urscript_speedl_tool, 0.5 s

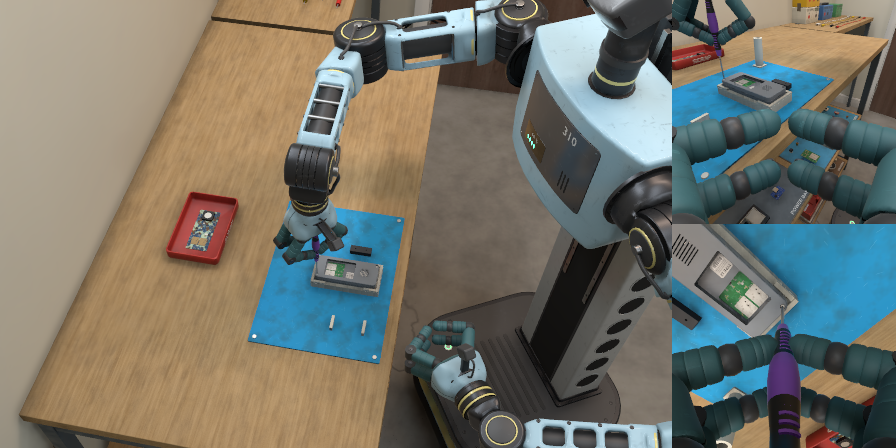R -44 1059 771, -2 100 2, -84 -1 -54, 3, tips 18 -10 107, 19 9 107, -19 5 109, -19 -4 109. L 148 1059 615, -42 12 90, 91 0 42, 3, tips 19 10 109, 19 -10 109, -19 -10 109, -19 10 109. Base. Camera 1135, 0 79 62, 100 0 0

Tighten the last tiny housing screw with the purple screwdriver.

speedl(in_tool([0.002, -0.013, 0.000, 0.02, -0.03, 0.66]), a=5) # right
rq_move(255) # right
set_thumb([0.000, 0.000, 0.000]) # right
set_index([0.000, 0.000, 0.000]) # right
set_middle([0.000, 0.000, 0.000]) # right
set_ring([0.000, 0.000, 0.000]) # right
speedl(in_tool([0.000, 0.000, 0.000, 0.00, 0.00, 0.00]), a=5) # left
rq_move(248) # left
set_thumb([0.000, 0.000, 0.000]) # left
set_index([0.000, 0.000, 0.000]) # left
set_middle([0.000, 0.000, 0.000]) # left
set_ring([0.000, 0.000, 0.000]) # left
set_base([0.000, 0.000, 0.000])
